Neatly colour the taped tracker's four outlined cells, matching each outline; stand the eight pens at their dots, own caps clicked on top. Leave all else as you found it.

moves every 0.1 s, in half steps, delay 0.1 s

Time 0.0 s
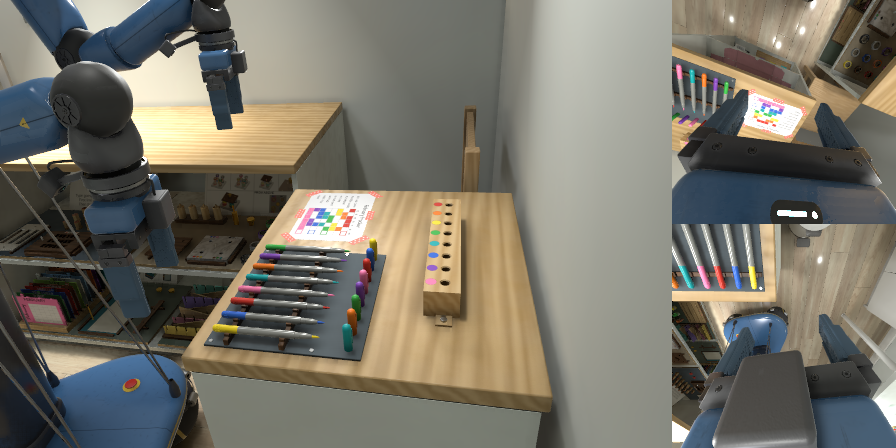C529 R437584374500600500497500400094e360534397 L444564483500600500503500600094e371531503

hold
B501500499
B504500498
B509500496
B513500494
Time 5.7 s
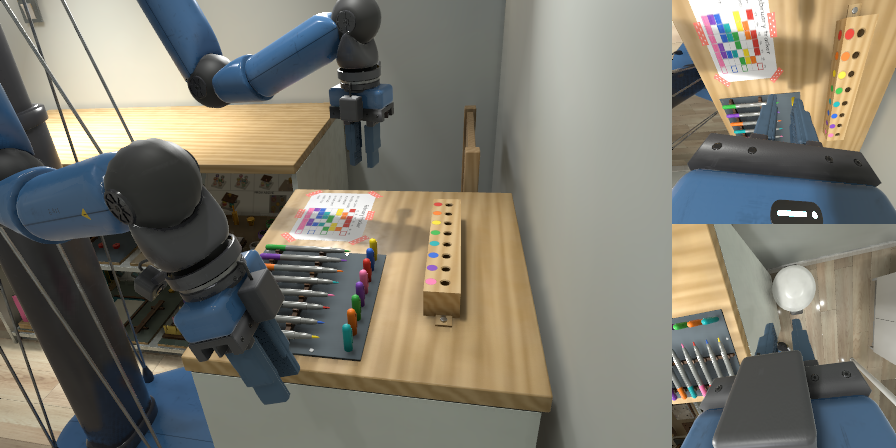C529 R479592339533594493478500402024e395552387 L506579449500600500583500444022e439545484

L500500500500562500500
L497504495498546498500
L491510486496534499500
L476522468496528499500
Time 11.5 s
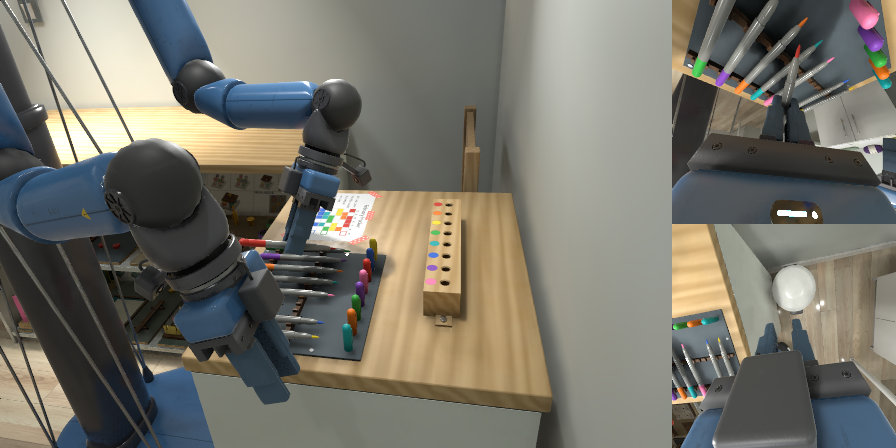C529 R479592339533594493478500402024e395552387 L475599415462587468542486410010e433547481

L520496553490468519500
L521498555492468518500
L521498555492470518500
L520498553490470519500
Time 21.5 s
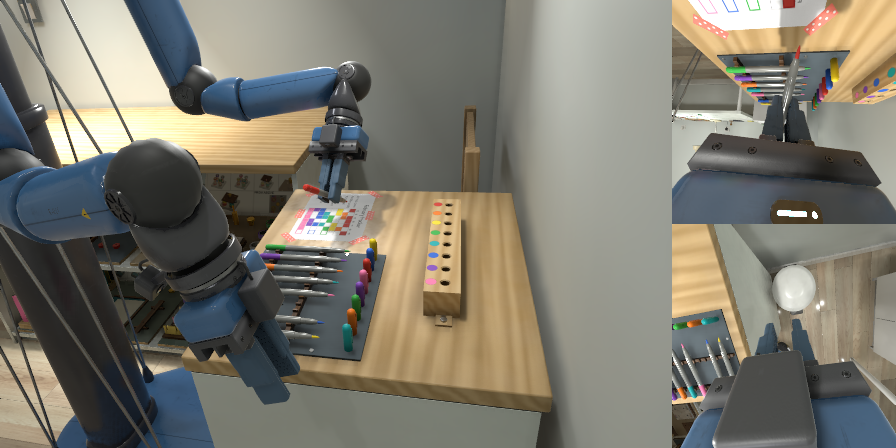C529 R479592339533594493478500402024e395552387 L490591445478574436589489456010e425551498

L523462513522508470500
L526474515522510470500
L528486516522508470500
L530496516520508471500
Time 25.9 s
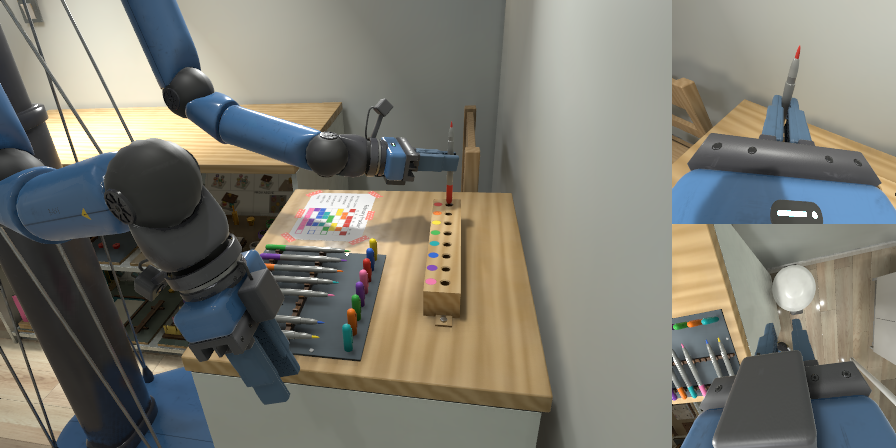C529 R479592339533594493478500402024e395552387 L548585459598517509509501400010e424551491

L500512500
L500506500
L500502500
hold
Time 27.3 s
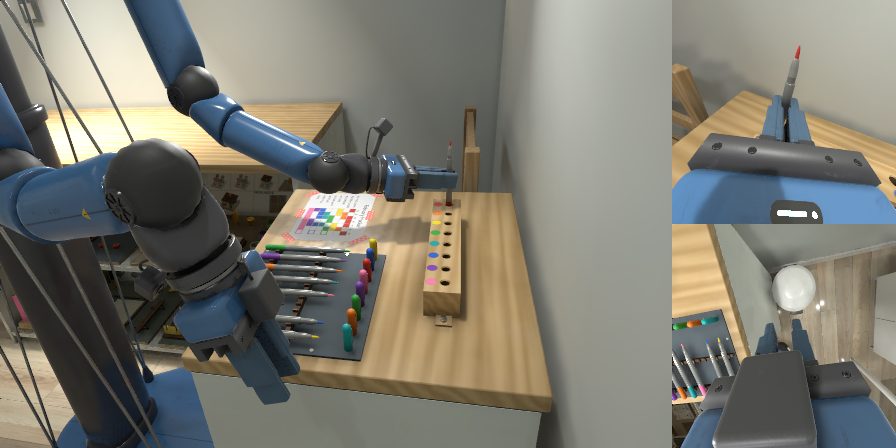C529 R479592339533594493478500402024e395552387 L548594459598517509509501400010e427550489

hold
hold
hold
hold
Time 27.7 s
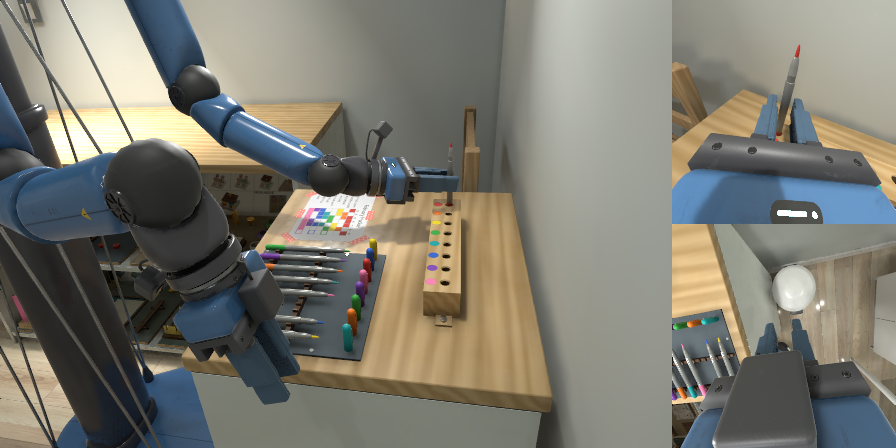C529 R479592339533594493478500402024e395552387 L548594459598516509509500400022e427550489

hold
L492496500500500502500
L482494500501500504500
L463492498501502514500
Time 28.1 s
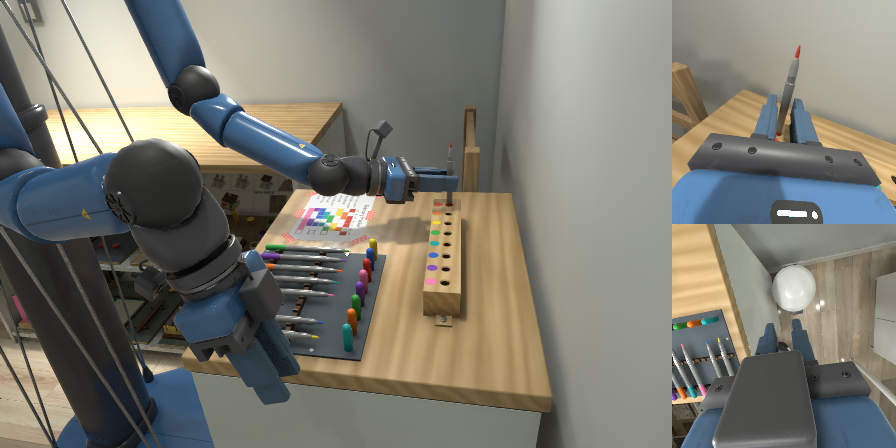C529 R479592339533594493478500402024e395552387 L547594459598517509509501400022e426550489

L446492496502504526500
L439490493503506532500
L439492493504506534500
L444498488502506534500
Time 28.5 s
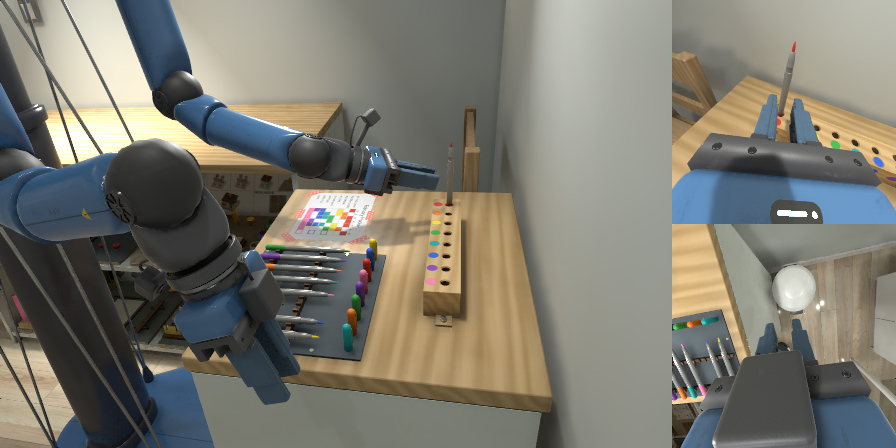C529 R479592339533594493478500402024e395552387 L538593458595530507507503400022e416553495

L447502483502506536500
L447506481504506536500
L444508478504506536500
L442508478502506536500
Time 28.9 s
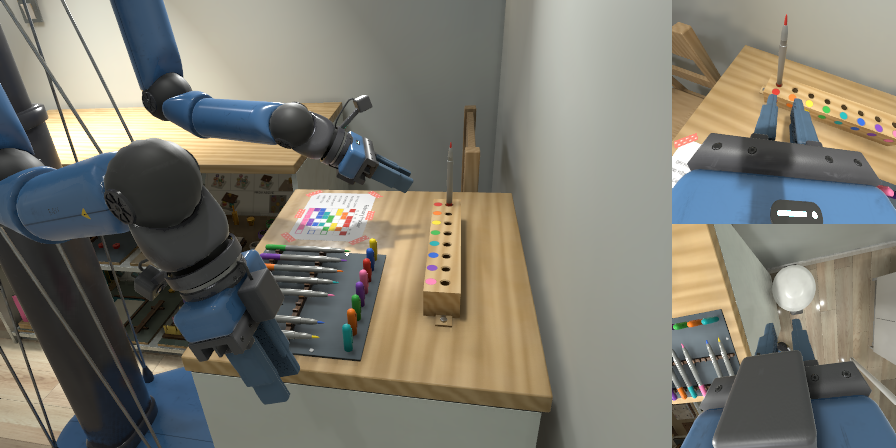C529 R479592339533594493478500402024e395552387 L524592454582557504500506400022e410553498

L444506478502506536500
L443506476502506536500
L443506476502504536500
L444506478504504536500
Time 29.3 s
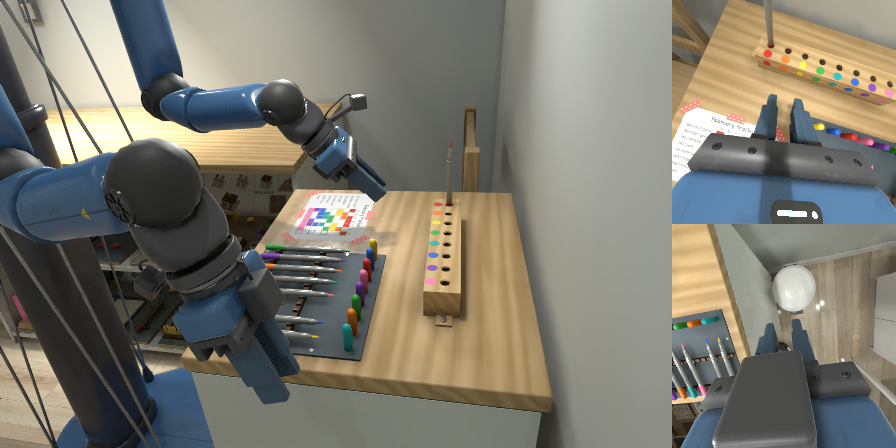C529 R479592339533594493478500402024e395552387 L511594449564577501494507400022e410553497

L442506478504506536500
L442504478502504536500
L442506478502504536500
L444508478502504536500
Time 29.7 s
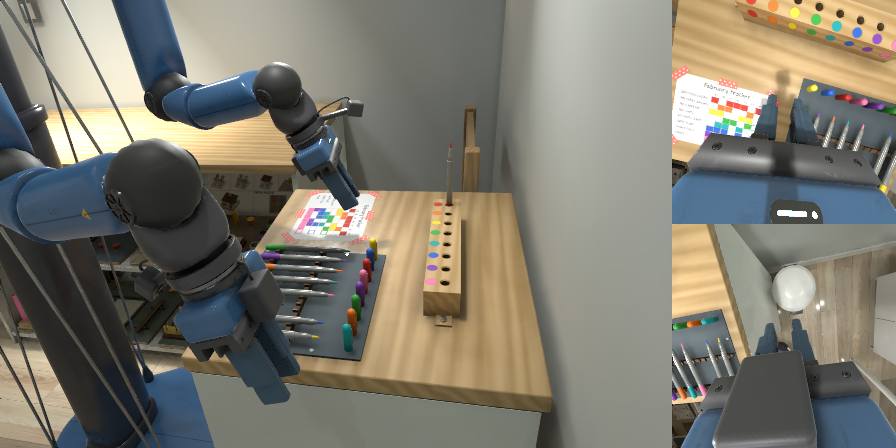C529 R479592339533594493478500402024e395552387 L498595444541591500488506401022e413553494

L447514481504504536500
L451522482504506536500
L456528485502506534500
L465528490501504533500
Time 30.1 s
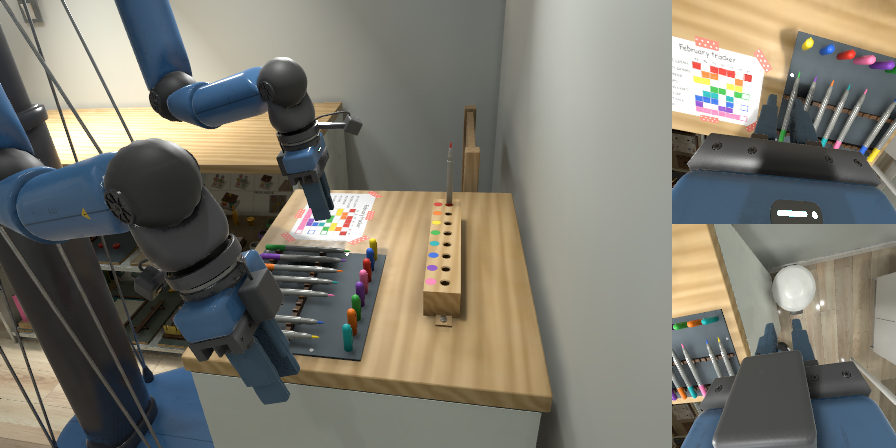C529 R479592339533594493478500402024e395552387 L486598440515599501482504402022e418552490

L472526492502504528500
L482522494501504522500
L489516498502502516500
L496508499500500510500
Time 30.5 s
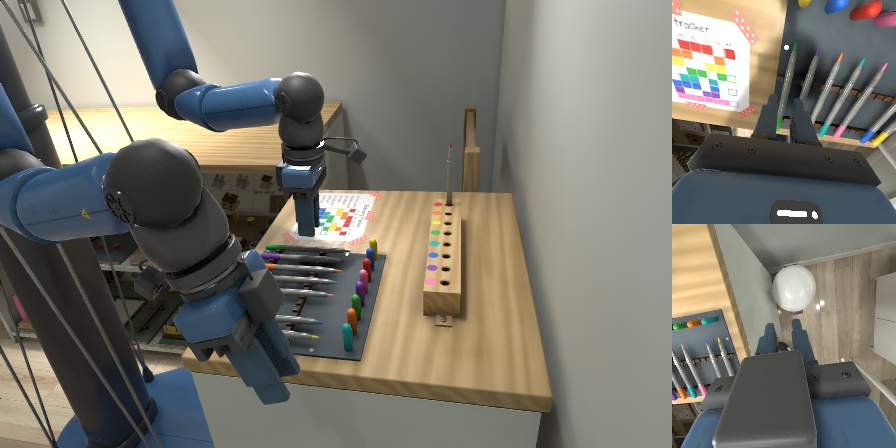C529 R479592339533594493478500402024e395552387 L480604437493600502478501402022e422551487

L498504500
hold
L498500500
hold
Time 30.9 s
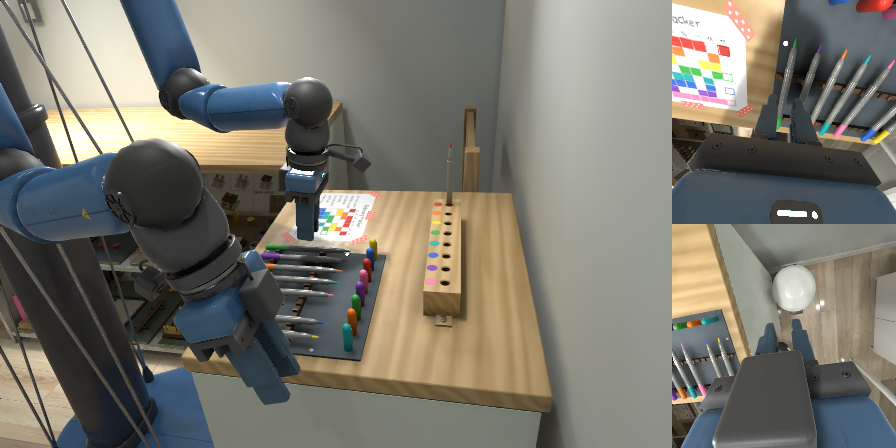C529 R479592339533594493478500402024e395552387 L479605437489599503478500402022e424550486

hold
hold
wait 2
L500512500
L500526502
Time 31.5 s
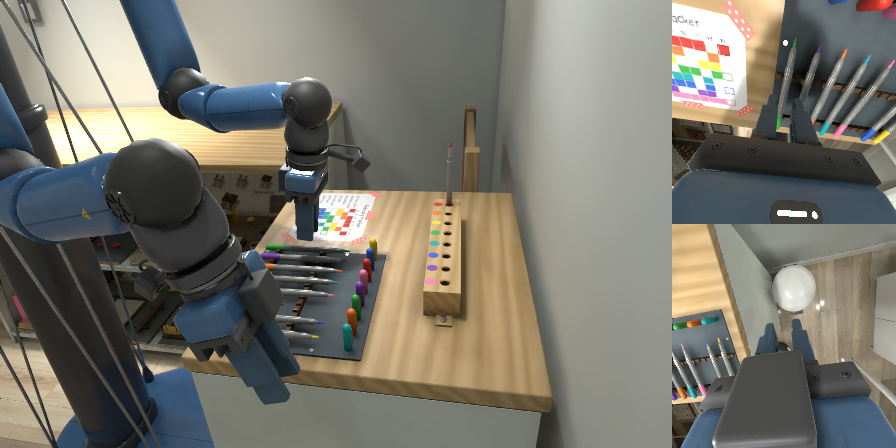C529 R479592339533594493478500402024e395552387 L479606437489599502478500402022e424550486

L500538502500500502500
L500542500
L500532500
L500516500
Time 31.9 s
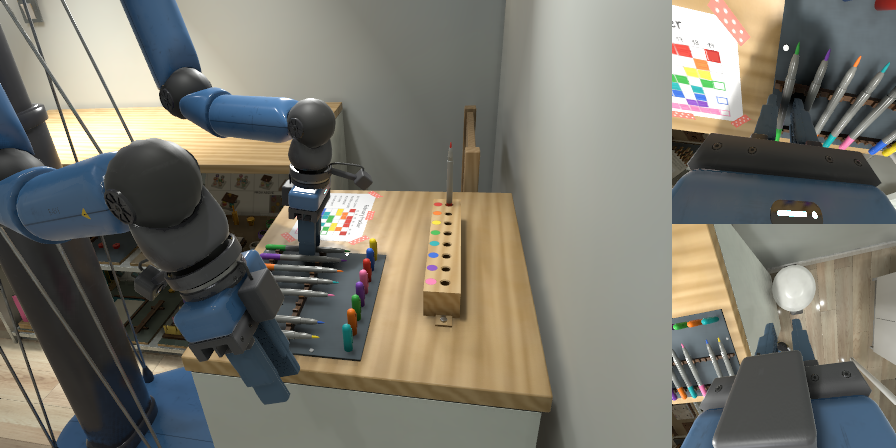C529 R479592339533594493478500402024e395552387 L479614437488599503478500402022e424550486

L500506500
hold
hold
L500498500500500500478
hold
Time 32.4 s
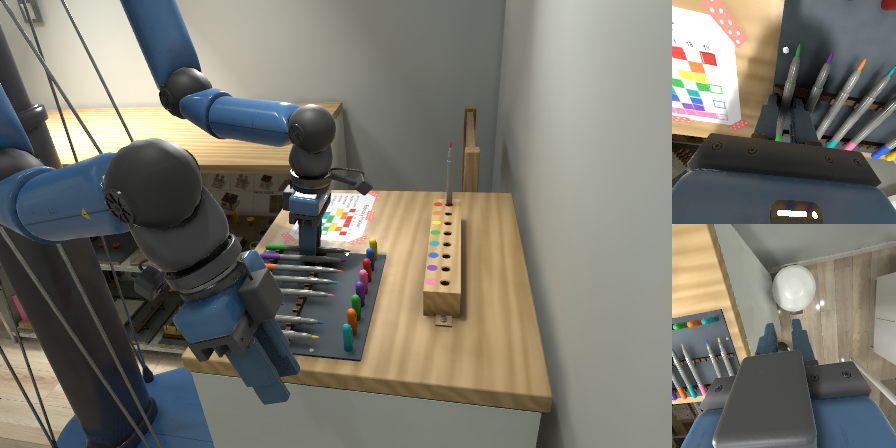C529 R479592339533594493478500402024e395552387 L479615437488599503478500402022e424550486

hold
hold
hold
hold
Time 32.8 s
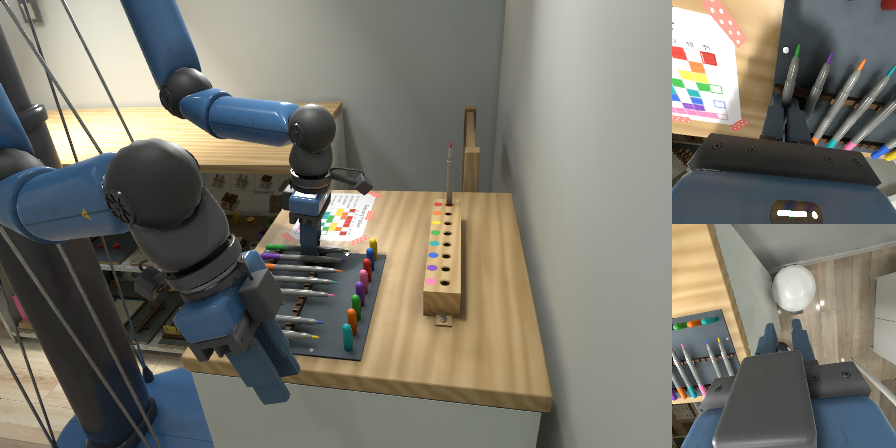C529 R479592339533594493478500402024e395552387 L479615437488599503478500402010e424550486

L500492500
L498482500
L498466498497490505500
L498452498494480512500
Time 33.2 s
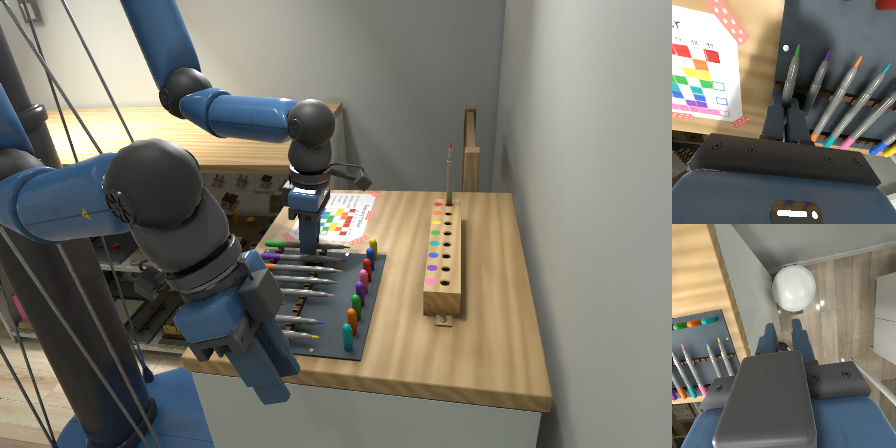C529 R479592339533594493478500402024e395552387 L479612437487599502479500402010e424550486

L496448499493474516500
L495452497492470518500
L496464501490470521500
L497476503490470521500
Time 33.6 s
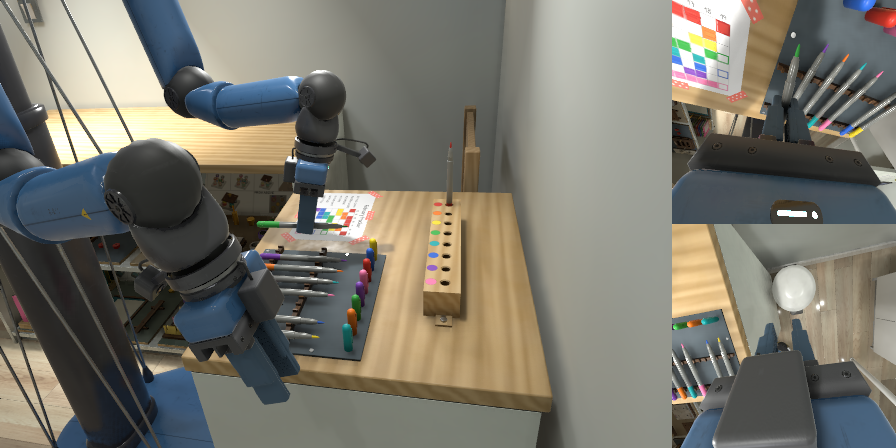C529 R479592339533594493478500402024e395552387 L478602437476597492500492400010e426550487

L495486505490468519500
L496494509492468518500
L494498512492470518500
L496498511490470519500
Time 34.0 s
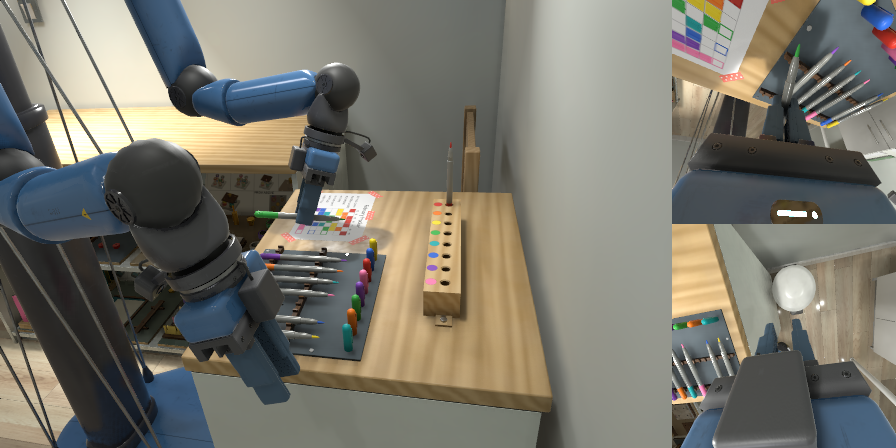C529 R479592339533594493478500402024e395552387 L477599439466591479526487404010e427550489

L498496511490468519500
L498496511490468519500
L496498511492470518500
L496498511492470518500
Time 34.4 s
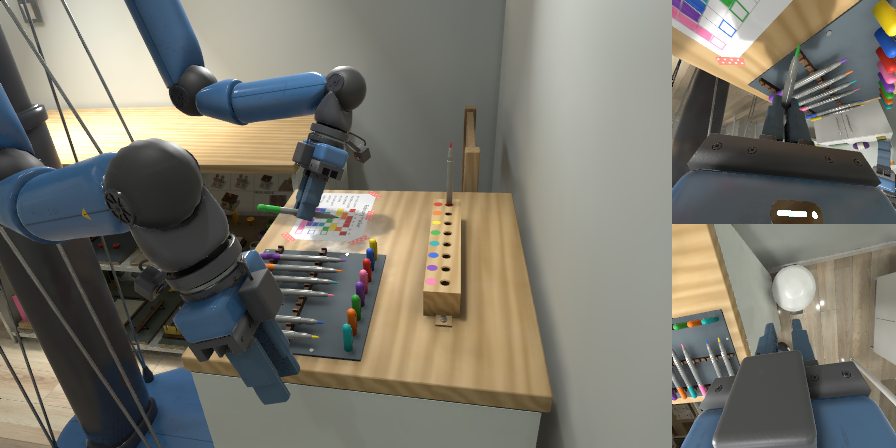C529 R479592339533594493478500402024e395552387 L477599441461585464547485413010e426551492

L498496511490468519500
L501496512490468519500
L501498512490470519500
L500500510489470517500
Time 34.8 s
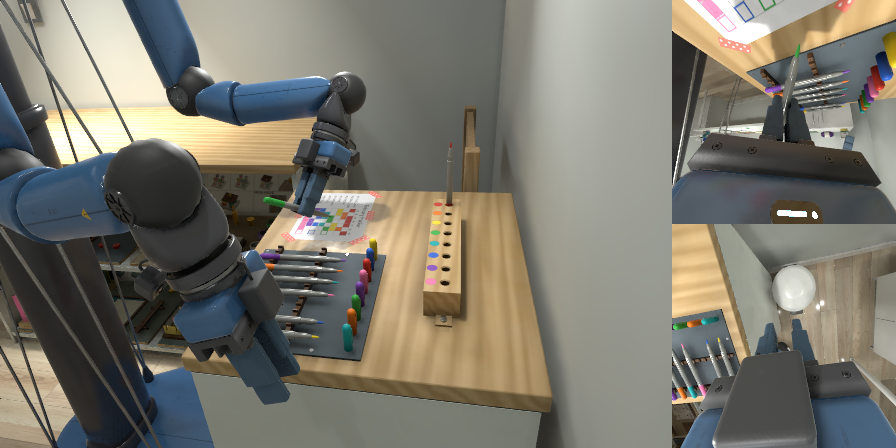C529 R479592339533594493478500402024e395552387 L477598444459574447571489430010e424552496

L500508508491470516500
L499514506492470518500
L501518504491472516500
L502520502493476514500
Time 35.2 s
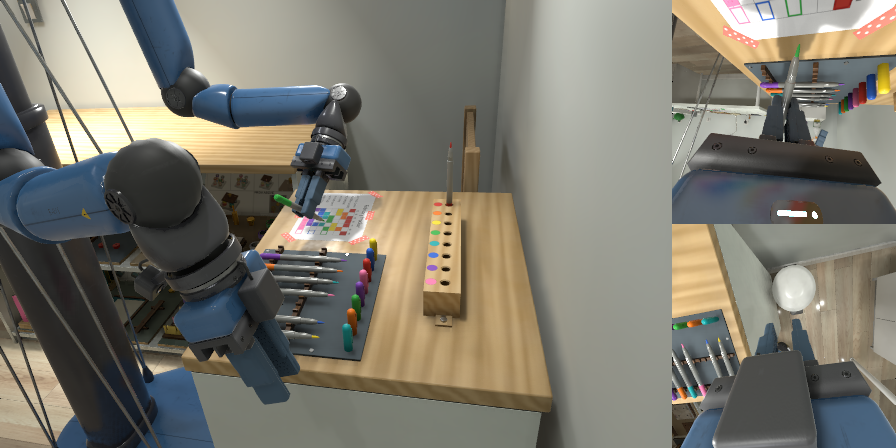C529 R479592339533594493478500402024e395552387 L477600445464565433586495449010e420552498

L502516500496482509500
L500512500497488507500
L500508500497494505500
L500504500498496502500
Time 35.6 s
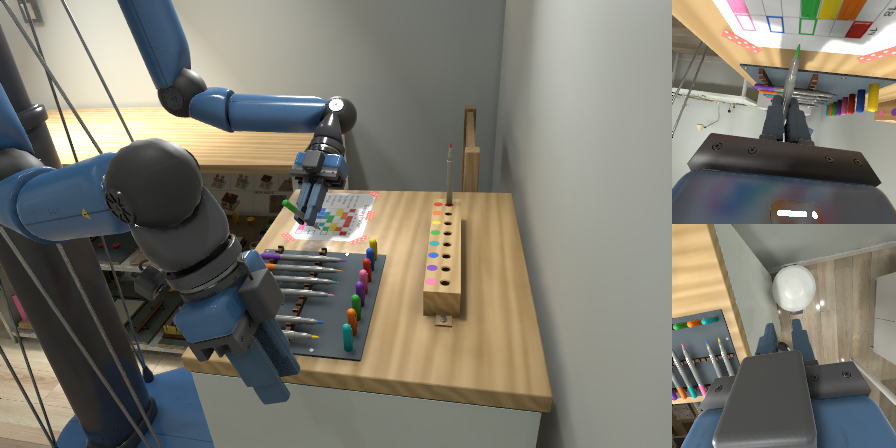C529 R479592339533594493478500402024e395552387 L477604445468560427592500460010e418553499

hold
hold
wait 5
L500504502
L502510502
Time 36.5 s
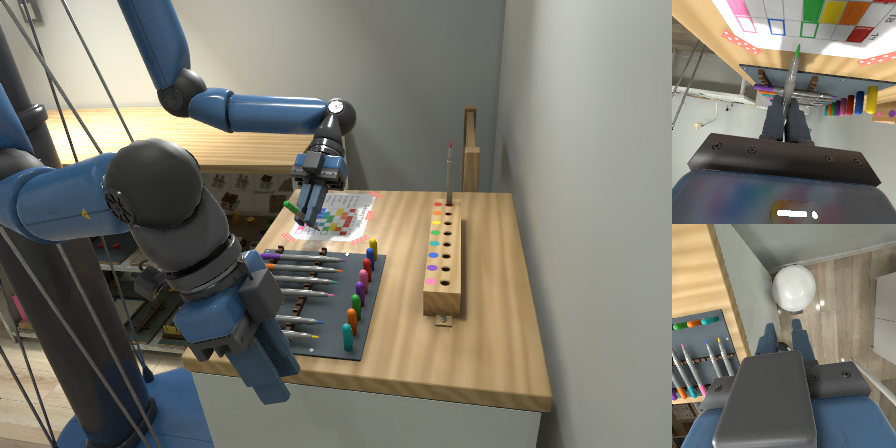C529 R479592339533594493478500402024e395552387 L477604445469560426592500461010e418553500

L502510500
L502506500
L510502498
L518502496
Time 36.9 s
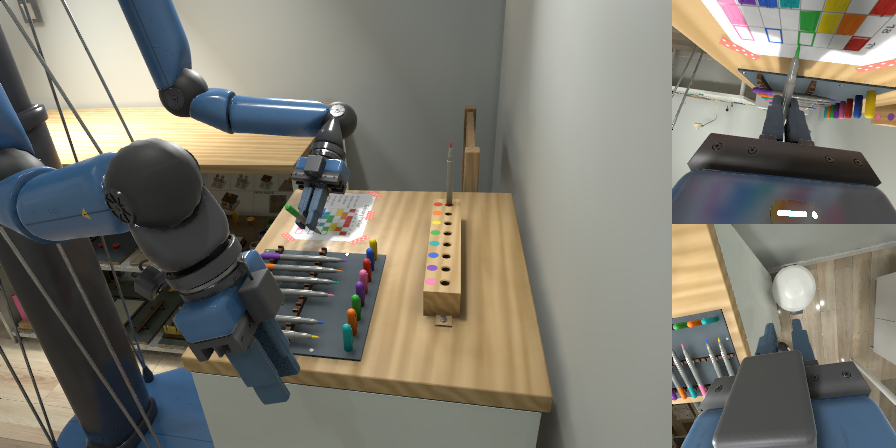C529 R479592339533594493478500402024e395552387 L477606445469560426592500461010e419553499

hold
hold
L491502504
L483500506
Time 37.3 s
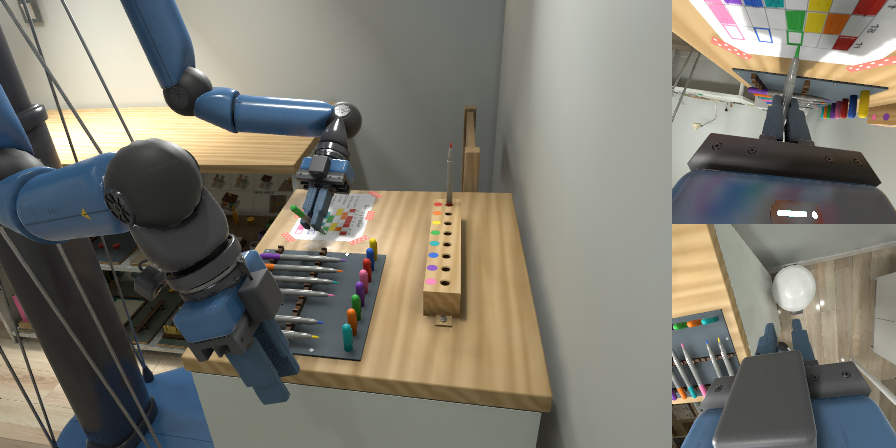C529 R479592339533594493478500402024e395552387 L480606445469560426592500461010e421552499

L485502505
hold
L508500498
L516500496
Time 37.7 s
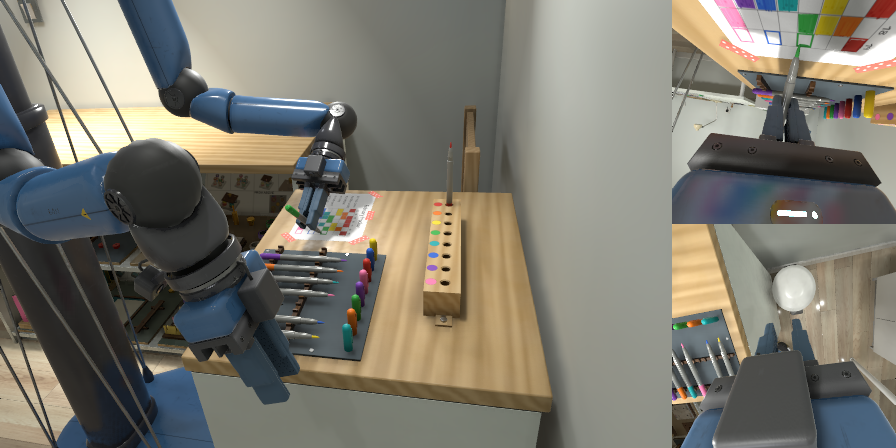C529 R479592339533594493478500402024e395552387 L477606446469560426592499461010e419553500

L514500497
hold
L490502502
L480502504
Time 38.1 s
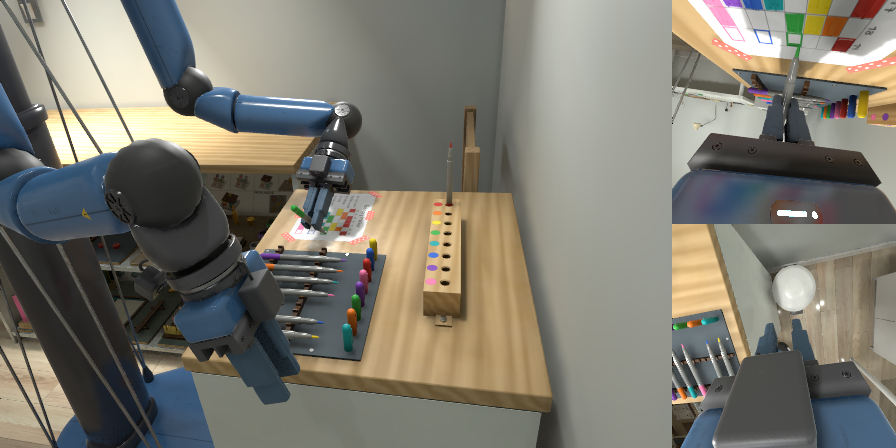C529 R479592339533594493478500402024e395552387 L480606445469560426592500461010e421552499

L485500505
L495500503
L510500498
L518500496
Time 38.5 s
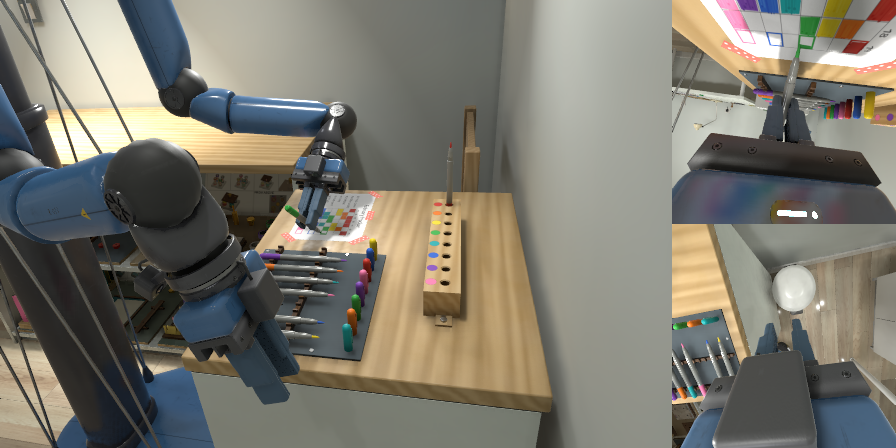C529 R479592339533594493478500402024e395552387 L477606446469560426592500461010e418553500

L514500497
hold
L490500502
L480500504
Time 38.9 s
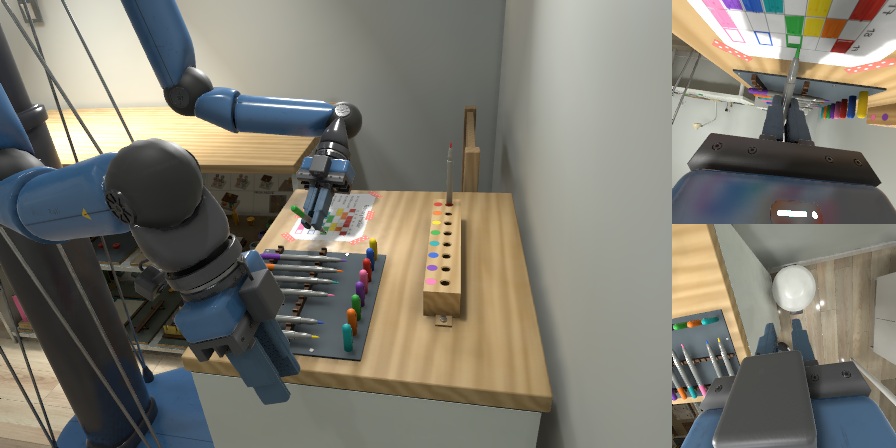C529 R479592339533594493478500402024e395552387 L480606445469560426592500461010e421552499

L485500505
L497500503
L510500498
L520500496
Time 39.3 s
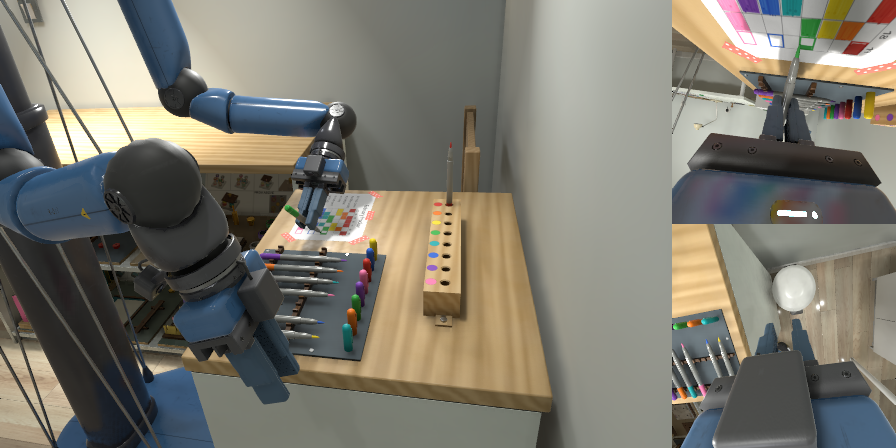C529 R479592339533594493478500402024e395552387 L477606446469560426592500461010e418553500

L516500498
L504500501
L491502504
L480500504
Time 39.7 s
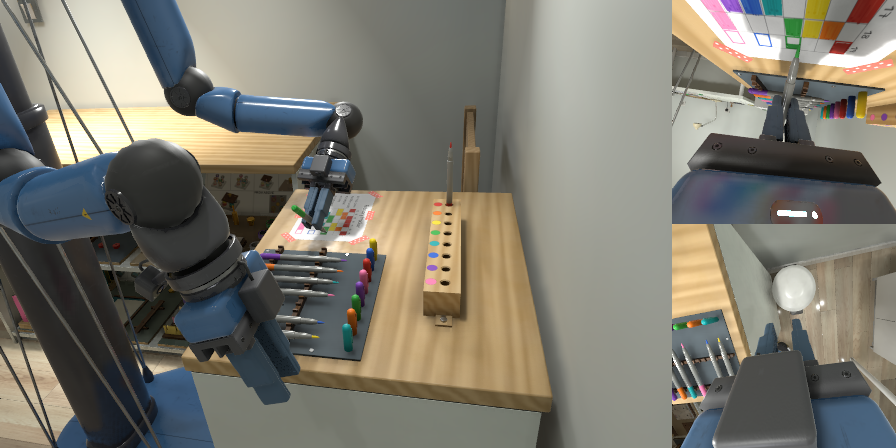C529 R479592339533594493478500402024e395552387 L480606446469560426592500461010e421552499

L482500504
L494500501
L510500500
L520500498
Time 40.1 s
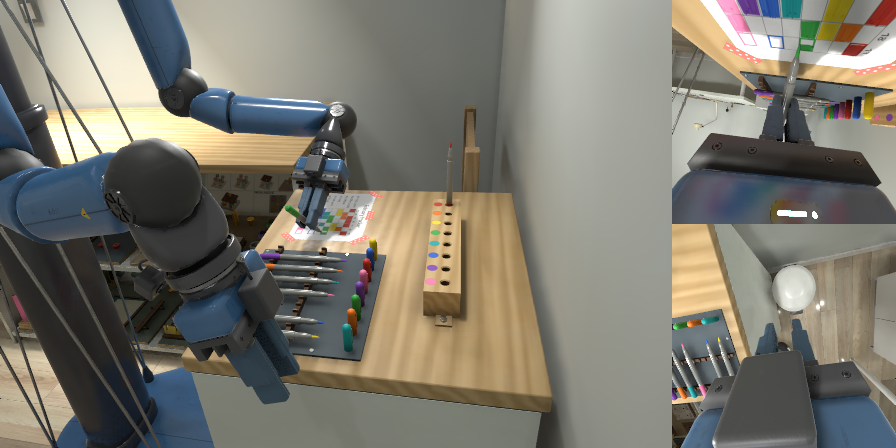C529 R479592339533594493478500402024e395552387 L477606447469560426592500461010e418553500

L516500496
L504502499
L490502502
L481500506
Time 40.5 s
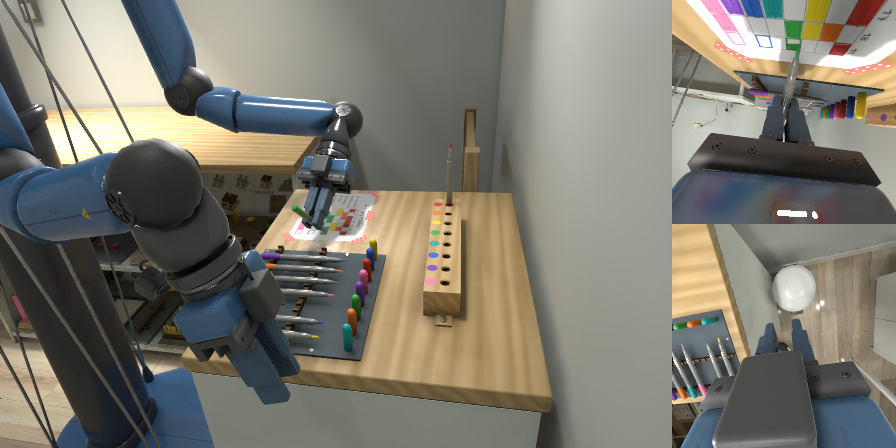C529 R479592339533594493478500402024e395552387 L480606446469560426592500461010e421552499

L483500506
L497500503
L510500498
L518500496
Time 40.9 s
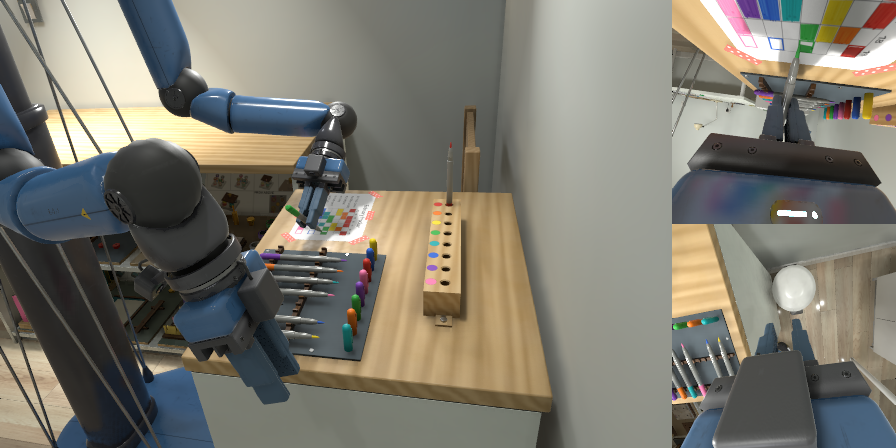C529 R479592339533594493478500402024e395552387 L478606447469560426592500461010e419553500

L514500497
L504502501
L491502504
L483502506
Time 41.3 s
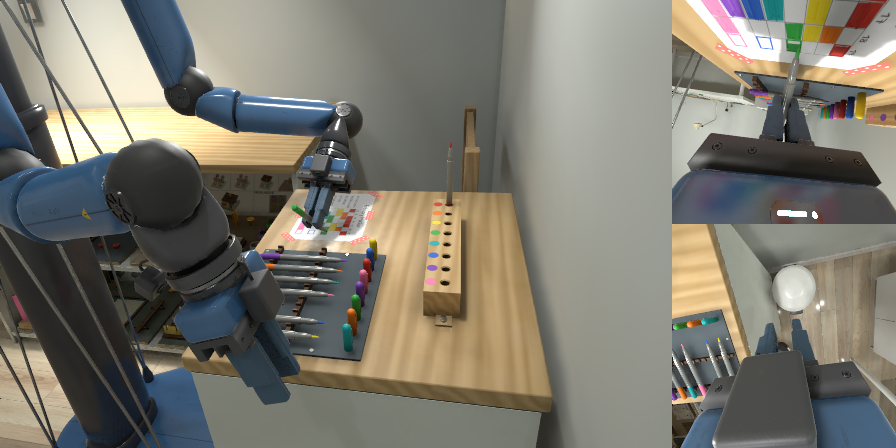C529 R479592339533594493478500402024e395552387 L480606447469560426592500461010e421552499

L484502504
L494500501
L506500499
L516500496
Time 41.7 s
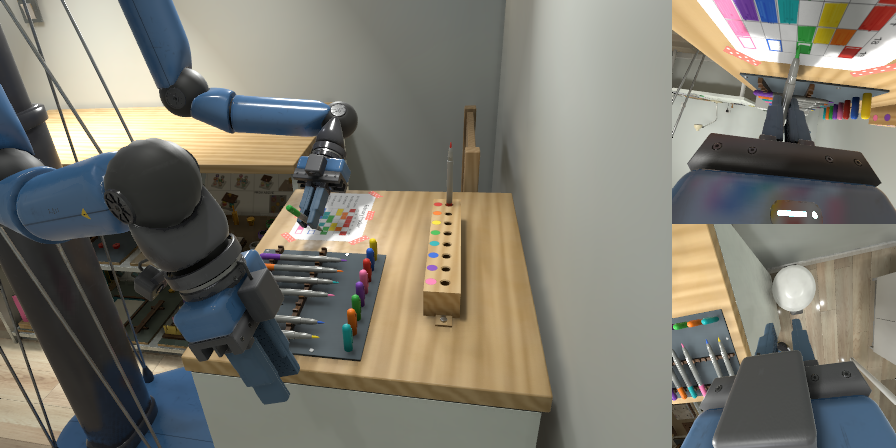C529 R479592339533594493478500402024e395552387 L478606447469560426592500461010e419553500

L516500498
L504502501
L491502504
L480502504
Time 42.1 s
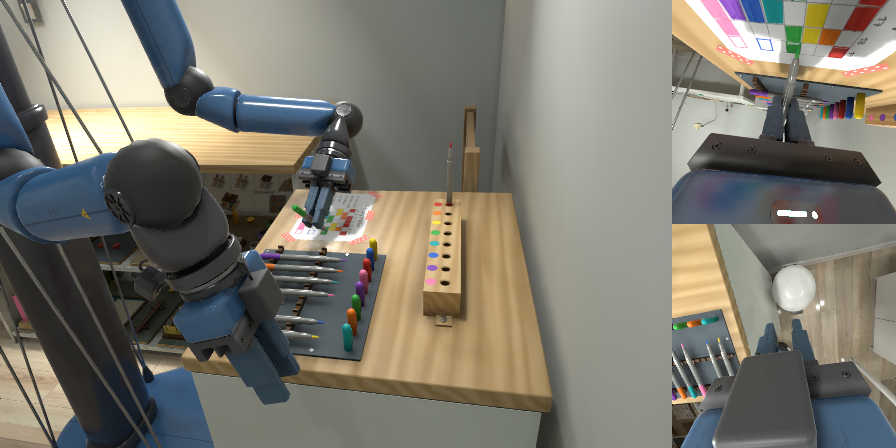C529 R479592339533594493478500402024e395552387 L480606447469560426592500461010e421552499

L484500504
L495500503
L508500500
L518500496
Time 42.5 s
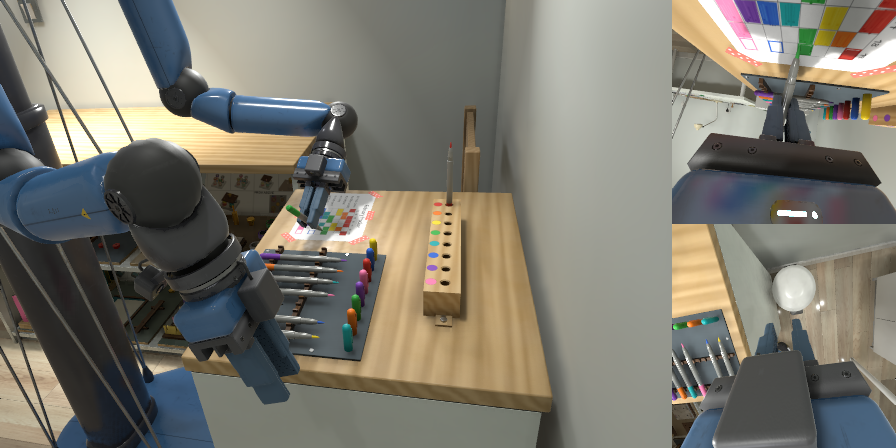C529 R479592339533594493478500402024e395552387 L478606448469560426592500461010e419553500

L514500497
L504500499
L500494498
L495486495
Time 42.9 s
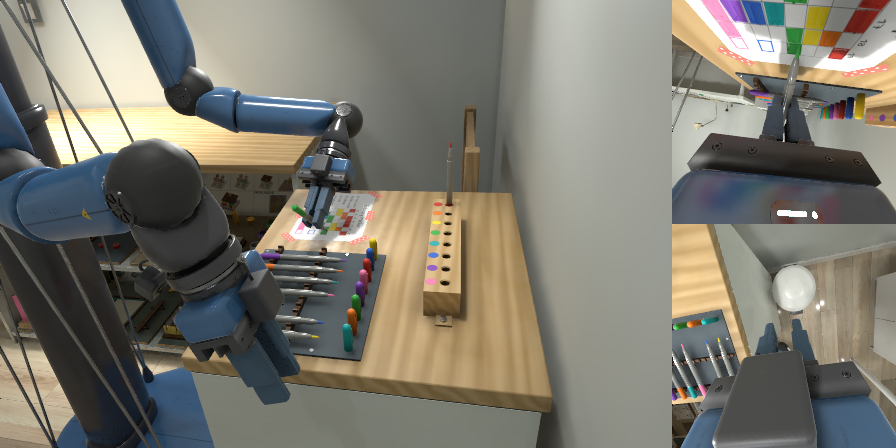C529 R479592339533594493478500402024e395552387 L480606447469560426592500461010e421552499

L492484494
L490488492
hold
hold
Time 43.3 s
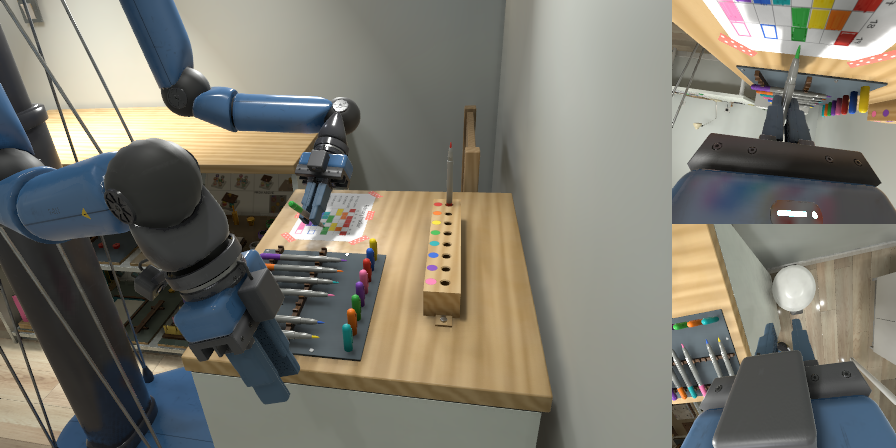C529 R479592339533594493478500402024e395552387 L479604446469560426592500461010e419553499

hold
hold
hold
L500492500
L500482500503502495500
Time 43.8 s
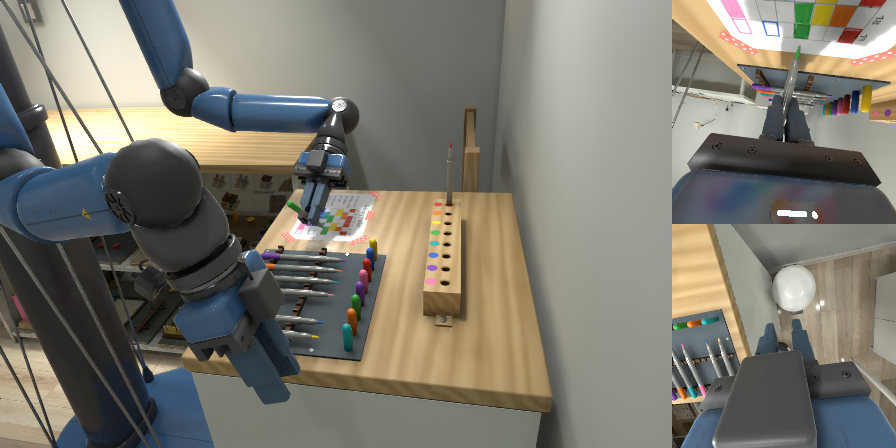C529 R479592339533594493478500402024e395552387 L479603446469560426592500461010e419553499

L500468502509504488500
L503454503514506478500
L504446501517508474500
L508446500518510471500
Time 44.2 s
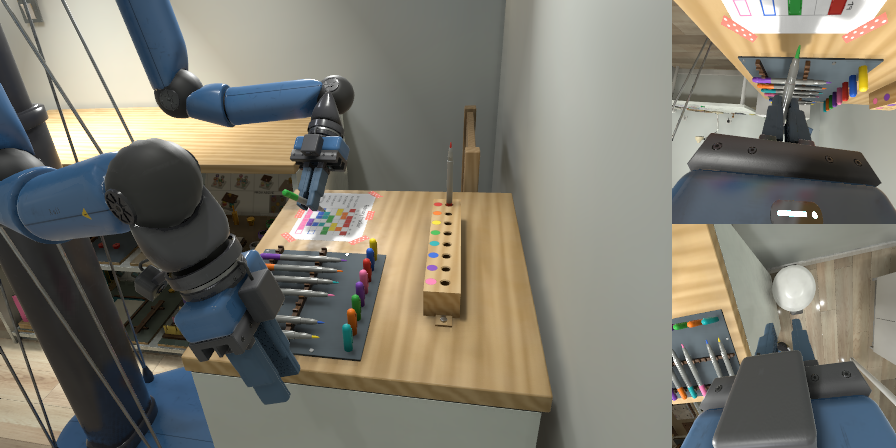C529 R479592339533594493478500402024e395552387 L479595446474569432590492458010e416553500

L518452498518508471500
L523462495518508471500
L527474494518510471500
L529484493518510471500
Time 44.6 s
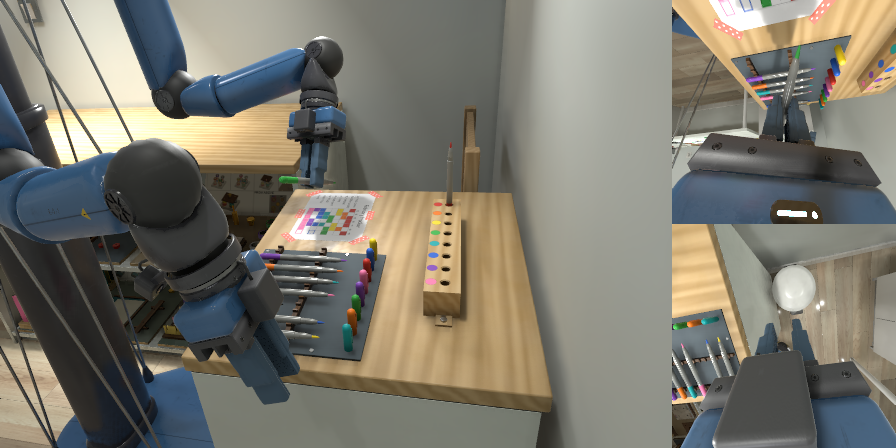C529 R479592339533594493478500402024e395552387 L483586446485581443585481451010e415553499

L529492493520508469500
L529496493520508469500
L529500493518508471500
L531500493518508471500
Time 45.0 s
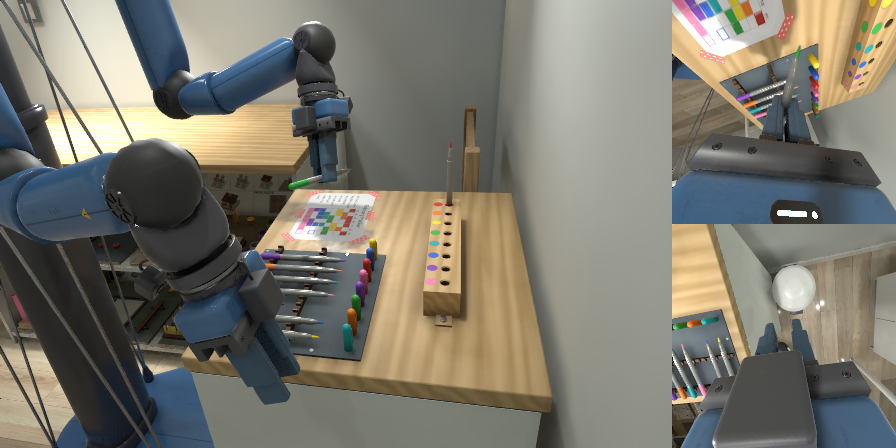C529 R479592339533594493478500402024e395552387 L490584444503591458574470440010e416553497

L531502493520508469500
L531502493520508469500
L529500493518508471500
L529498493518508471500
